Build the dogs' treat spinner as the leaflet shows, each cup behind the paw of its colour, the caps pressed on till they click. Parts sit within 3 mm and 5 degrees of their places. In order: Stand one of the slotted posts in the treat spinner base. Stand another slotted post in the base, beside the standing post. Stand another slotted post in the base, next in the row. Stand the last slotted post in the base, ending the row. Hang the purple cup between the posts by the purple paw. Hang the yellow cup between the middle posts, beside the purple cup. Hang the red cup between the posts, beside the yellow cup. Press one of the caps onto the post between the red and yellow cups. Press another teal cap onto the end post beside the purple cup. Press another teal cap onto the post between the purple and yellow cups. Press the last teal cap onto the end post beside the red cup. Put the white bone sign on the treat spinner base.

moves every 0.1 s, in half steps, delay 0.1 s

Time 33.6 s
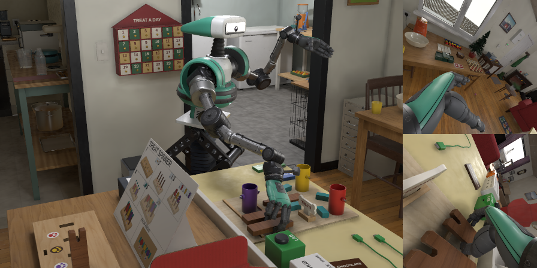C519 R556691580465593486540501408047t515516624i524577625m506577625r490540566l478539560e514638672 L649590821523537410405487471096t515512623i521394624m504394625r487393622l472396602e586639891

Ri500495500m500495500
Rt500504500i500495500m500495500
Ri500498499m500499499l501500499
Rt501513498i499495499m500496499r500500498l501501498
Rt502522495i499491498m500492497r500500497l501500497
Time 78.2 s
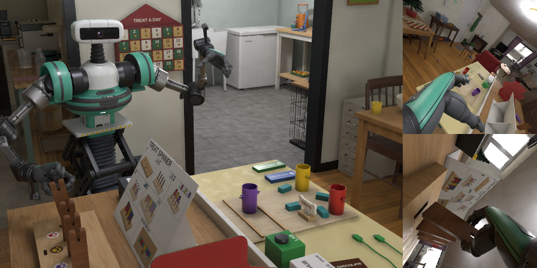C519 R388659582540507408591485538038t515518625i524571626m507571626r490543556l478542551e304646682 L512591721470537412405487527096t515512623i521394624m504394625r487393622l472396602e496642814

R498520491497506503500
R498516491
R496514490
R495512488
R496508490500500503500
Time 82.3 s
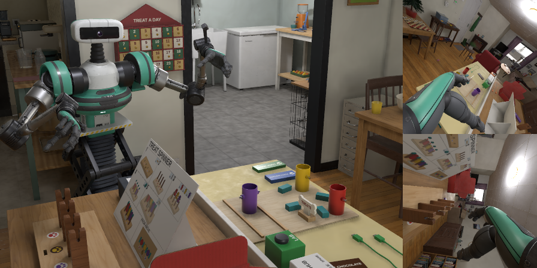C519 R386626595459551425580481444082t515498625i524595626m506595625r490540566l479539560e322646673 L512591721470537412405487527096t515512623i521394624m504394625r487393622l472396602e496642814

R505464490515528493500
R503472492512522492500
R502484493507512496500
hold
hold
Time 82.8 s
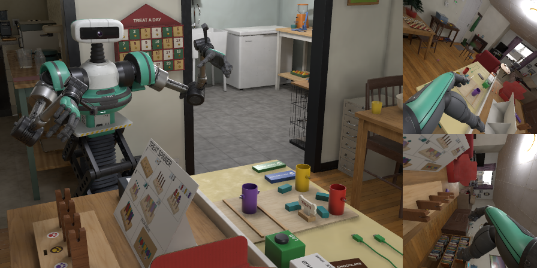C519 R386618595448562441565485426082t515498625i524595626m506595625r490540566l479539560e336641666 L513591721470537412405487527096t515512623i521394624m504394625r487393622l472396602e496642814

hold
hold
B501501501
B505505504
B511511509
B518518514
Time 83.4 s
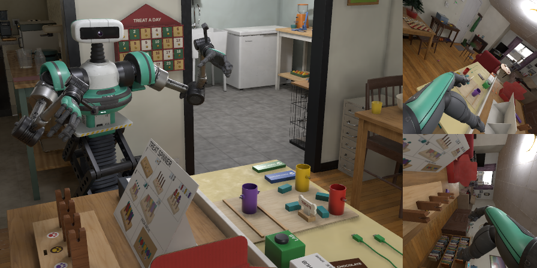C519 R388617595448562441566485426082t515498625i524595626m506595625r490540566l479539560e338641666 L513590722471537412404487526096t515512623i521394624m504394625r487393622l472396602e497642814

B523524519
B528529523
R506502495500502500500 B533534527
R502502496 L502498496500500500500 B537538529
L502500493 B540541532
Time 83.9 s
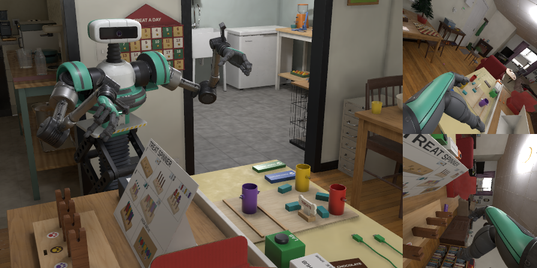C519 R423617593453562437571484431082t515498625i524595626m506595625r490540566l479539560e363641661 L537591730478537410403487518096t515512623i521394624m504394625r487393622l472396602e511642820

B542543534
B544545535
B545546535
B545545535
B545544535
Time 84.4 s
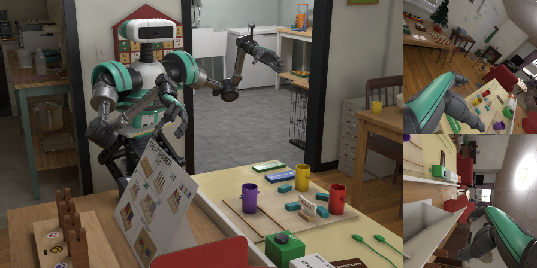C519 R479618598460561432579485441082t515498625i524595626m506595625r490540566l479539560e406641657 L576592748489537408401486506096t515512623i521394624m504394625r487393622l472396602e536641833

B541543536
B538542534
B534539531
L503498497 B530535528
B526529524
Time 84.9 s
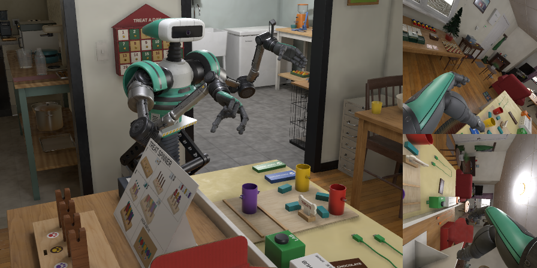C519 R525618605469562428585485450082t515498625i524595626m506595625r490540566l479539560e447641656 L604591766500537407401487495096t515512623i521394624m504394625r487393622l472396602e558640847

B522523519
B517517513
B510511508
hold
R497502497
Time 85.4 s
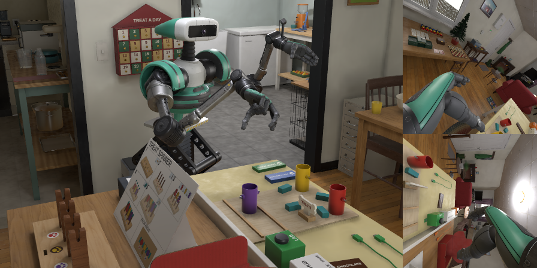C519 R547618611472562426588485454082t515498625i524595626m506595625r490540566l479539560e469641658 L618591776505537407401487490096t515512623i521394624m504394625r487393622l472396602e568640856

hold
hold
hold
hold
hold
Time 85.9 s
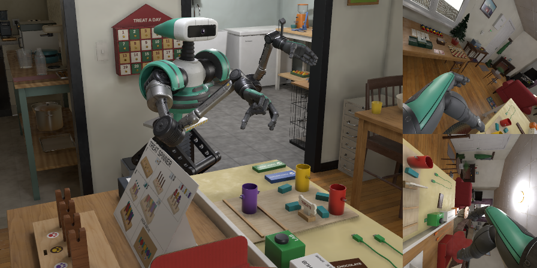C519 R546618611473562426588484454082t515498625i524595626m506595625r490540566l479539560e469641659 L617591776505537407401487490096t515512623i521394624m504394625r487393622l472396602e568640856

hold
hold
hold
hold
R497518497506510500500 L502500493
